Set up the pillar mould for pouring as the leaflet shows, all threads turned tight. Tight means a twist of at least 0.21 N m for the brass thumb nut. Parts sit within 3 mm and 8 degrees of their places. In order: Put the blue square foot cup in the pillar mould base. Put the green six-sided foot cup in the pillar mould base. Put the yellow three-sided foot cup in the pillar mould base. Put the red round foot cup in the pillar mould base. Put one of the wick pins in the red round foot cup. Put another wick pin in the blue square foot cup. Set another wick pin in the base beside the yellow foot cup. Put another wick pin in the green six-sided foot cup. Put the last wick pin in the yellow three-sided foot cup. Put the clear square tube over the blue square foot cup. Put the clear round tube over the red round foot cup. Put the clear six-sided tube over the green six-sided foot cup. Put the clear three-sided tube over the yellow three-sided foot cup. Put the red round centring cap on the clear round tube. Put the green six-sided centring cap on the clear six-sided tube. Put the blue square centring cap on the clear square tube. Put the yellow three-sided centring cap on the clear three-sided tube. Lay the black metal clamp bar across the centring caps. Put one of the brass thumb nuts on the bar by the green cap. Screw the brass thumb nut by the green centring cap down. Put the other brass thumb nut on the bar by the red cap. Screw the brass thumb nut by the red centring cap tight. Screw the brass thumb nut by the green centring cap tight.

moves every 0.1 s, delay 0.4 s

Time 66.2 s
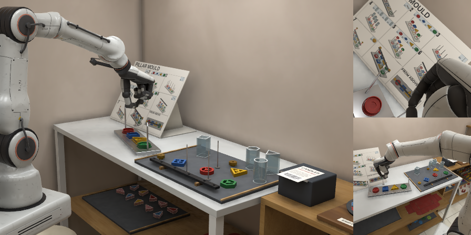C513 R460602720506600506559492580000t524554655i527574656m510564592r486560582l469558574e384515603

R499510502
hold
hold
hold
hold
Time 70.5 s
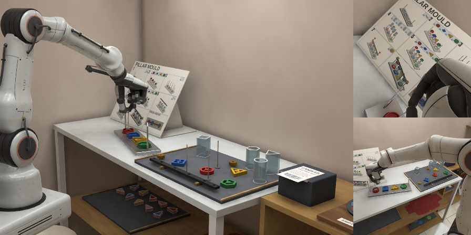C513 R453609732501599510552491585000t525555654i526574657m510564592r486560582l469558574e388516611

R500501499501500499500
R498500498503500495500
R495499496505500491500
R492499494505500491500
R492500495504500493500
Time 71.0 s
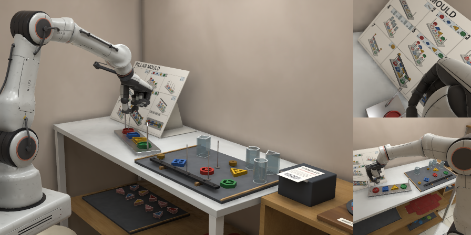C513 R455611733493600505553500585000t525555654i526574657m510564592r486560582l469558574e392518616

R495500497502500496500
R498500498
R500500498500500500500
R500500499
hold
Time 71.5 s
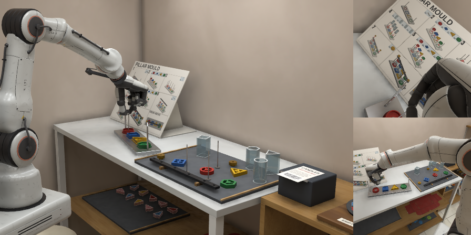C513 R453611732505599512552487585000t525555654i526574657m510564592r486560582l469558574e388516610

Rt501503499i501496497
Rt501502499i501497498
Rt500501500i500499500
Rt500499500i500501501
R500499499t500499500i500502500
Rt500498500i500502500
Rt500497500i499503500
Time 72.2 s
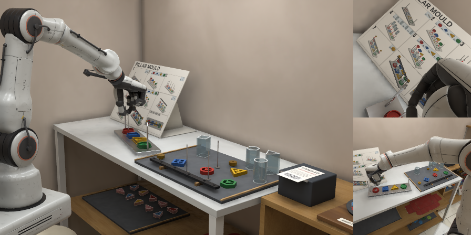C513 R453612731506599512552486584000t525554654i527574657m510564592r486560582l469558574e387516610

Rt500494500i499507500m500499502r500499502l500499502
Rt500489501i498513499m500499507r500500504
Rt500488502i499513499m499500506r500500505l501496505
Rt500493500m499501506r500500505l501498507
Rt500498500m499501504
Rt500501499m500499507r500500503l500501504
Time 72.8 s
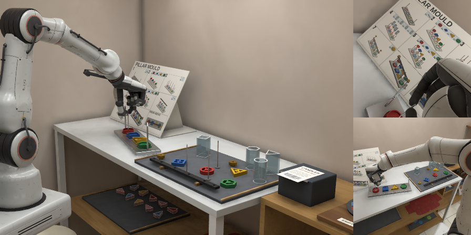C513 R453612731506599512552486584002t524549654i526581657m510563593r486560583l469558575e387516610

Rr500500503l501500503
hold
Rr500499502
hold
Rr500499501
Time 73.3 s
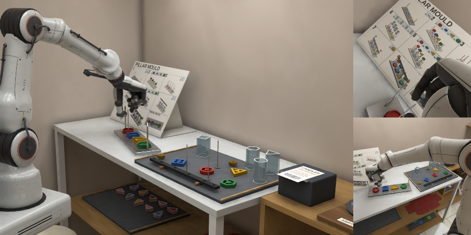C513 R453612731506599512552486584015t524541655i525592657m509562603r486560589l469556583e387516610

R500497499r500499501
R500494499r500499501
R500485499r500499501
R501476497r500499501
R511471486500503500500
R521474473500506500500
R529482463500507500500
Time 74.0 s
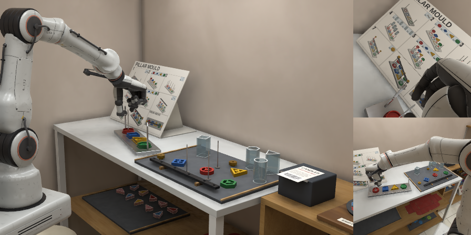C513 R453611731506599512552486584015t524541654i525592657m509562605r486558593l470555584e387516609

R532491459499508501500
R533497457499509501500
R533499458499509500500
R534499458498509500500
R533499459498509500500
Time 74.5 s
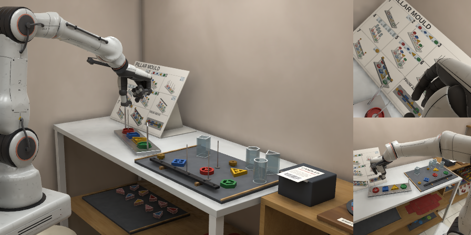C513 R459599724507599512556486581015t524541654i525592657m509562605r486557594l470555584e384515602

R533500458499509500500
R533500457499509500500
R534500457498509500500
R533500459498509499500
R534500458498510499500
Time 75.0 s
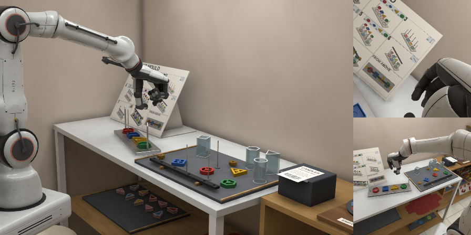C513 R478598699507599510570488570015t524541654i525592657m509562605r486557594l470555584e381514597

R533500458498509500500
R534500457499509500500
R533500458499509500500
R533499459498509500500
R534499458498509500500
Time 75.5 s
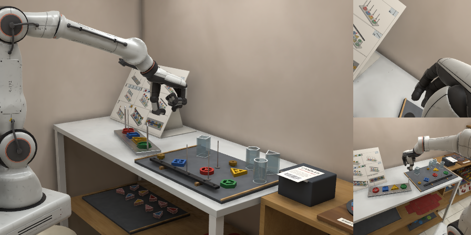C513 R496598676508599508581489557015t524541654i525592657m509562605r486557594l470555584e381514596

R533500459499509499500
R533500458499509499500
R532502460498509499500
R530503463498509500500
R527507466499508500500
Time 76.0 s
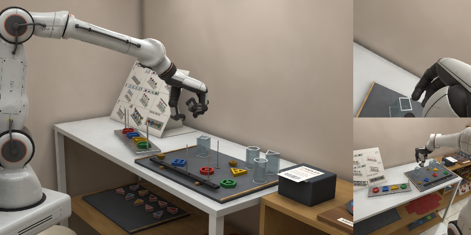C513 R514597653507600506590491543015t524541654i525592657m509562605r486557594l470555584e387515598

R524511469499507499500
R515516481499504499500
R508516491499502499500
R502510498
hold
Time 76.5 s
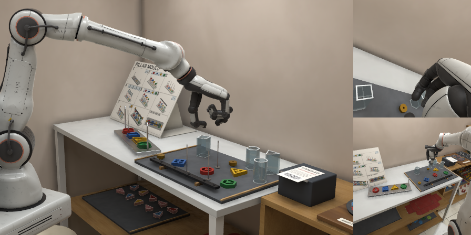C513 R531599632507600503596492528015t524541654i525592657m509562605r486557594l470555584e397516598

hold
hold
hold
hold
hold
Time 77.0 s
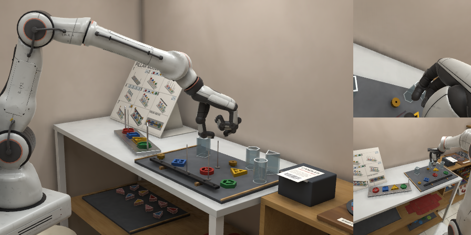C513 R536606626508600503597492525015t524541654i525592657m509562605r486557594l470555584e401517598

R498499501
hold
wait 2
R499509500t500505500i500495500
R499518500
R499520500i500495500
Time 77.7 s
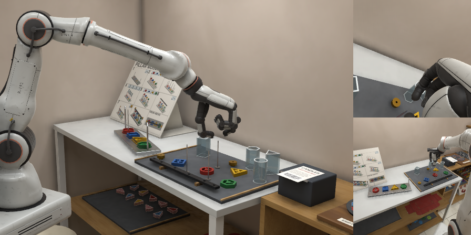C513 R535605626508600502597491525015t524541654i525592657m509562605r486557594l470555584e401517598

R500514500t500502500i501495500
R499507500t500502500i501495500
Rt500502500i501495500
Rt500503500i500495500
Rt500503500i500495500
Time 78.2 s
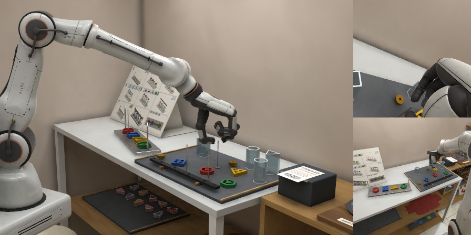C513 R535611626508600502597492525008t524546655i525588657m509562605r486557594l470555584e403518598

Rt500504500i500495500
Rt500504500i501495500
Rt500504500i501494500
Rt500504500
Rt500504500
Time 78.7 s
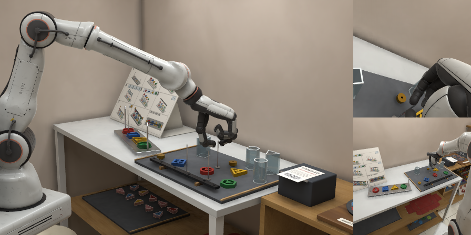C513 R535613627508600502597491525001t525549655i526581657m509562605r486557594l470555584e403518598

Rt500501499i500498498
Rt500502498i500496497m500500497r500500497l500501498
R499498500m500499495r500500496l501500496
R498488502t501504498i501496498r500500496l501500496
R494476506500499500500m500500495r500500496l501501496
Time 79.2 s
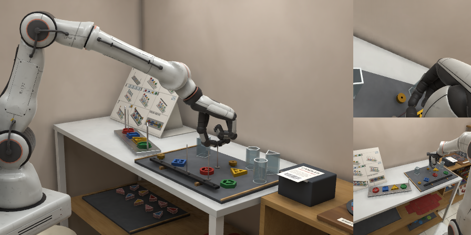C513 R535613627508600502597491525000t524554655i527575658m509562605r486557594l470555584e403518598

R483472518500496500500m500500495r500500496l501501496
R472477530500493500500r500501496
R466484537499492500500m500500496r500501496l500501497
R464491539500491500500m500500496r499501496l500501497
R462496542501491501500
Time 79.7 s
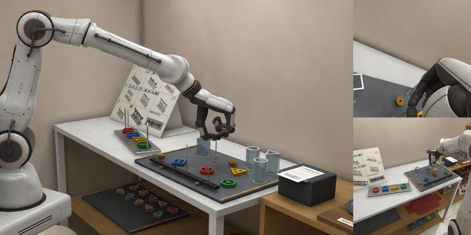C513 R534607628508600502596491526000t524554654i527574656m509562599r486557588l470556579e401517598

R463498542500491501500m500501497r499502498l500501498
R464500540500491501500
R463500541501491501500
R462500542501491501500
R464500540501491501500
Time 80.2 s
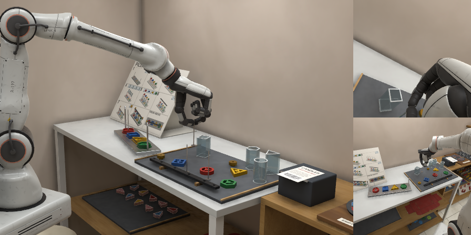C513 R515601649509600503591491540000t525554654i527574656m509562593r486558583l470558575e388515598

R464500540501491501500
R464500541501491501500
R464500541501491501500
R463500541501491501500
R463500541501491501500
